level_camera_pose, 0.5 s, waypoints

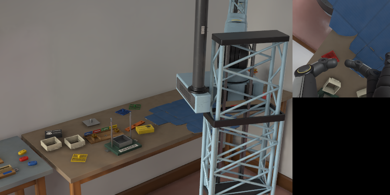R 504 971 2437, -1 100 0, -97 -1 26, 19, tips 0 -23 158, 30 125 156, 0 19 160, -30 125 156. Base. Camera 1078, 0 38 93, 100 0 0
R626743859499600500403499526019t500500500i500500500m500500500r500500500 B500500500

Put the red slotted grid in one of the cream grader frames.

R643755868500600500413500549019t500501500r500499500
